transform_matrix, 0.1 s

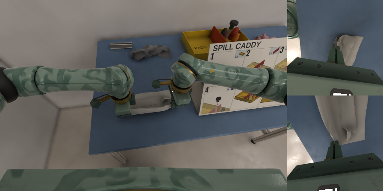R 395 -127 53, -1 0 -100, 99 17 -1, 2. L 359 74 53, 1 0 -100, 99 16 1, 3. Base. Head 0 57. Camera 125 0 542, 54 0 -84, 0 -100 0
right matrix: -0.167 0.986 -0.012 0.395 0.986 0.167 0.001 -0.127 0.003 -0.011 -1.000 0.053; gripper: 0.002
left matrix: -0.165 0.986 0.011 0.359 0.986 0.164 0.003 0.074 0.001 0.012 -1.000 0.053; gripper: 0.003
base: 0.000 0.000 0.000
head: -0.001 0.998

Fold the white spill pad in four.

right matrix: -0.158 0.987 -0.012 0.413 0.987 0.158 0.001 -0.123 0.003 -0.012 -1.000 0.078; gripper: 0.000
left matrix: -0.156 0.988 0.010 0.379 0.988 0.156 0.003 0.078 0.002 0.010 -1.000 0.079; gripper: 0.005
